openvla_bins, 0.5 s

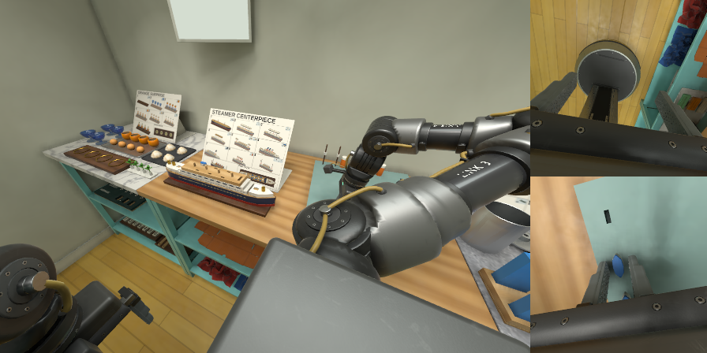R 254 113 624, -16 77 61, 30 -55 78, 28. L -228 265 252, 0 81 58, 45 -52 73, 110. Base. Head -63 35. Camera 489, 0 -81 -58

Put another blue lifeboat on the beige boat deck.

128 128 128 128 128 128 16 128 128 128 128 128 128 255 128 128 128 128 128
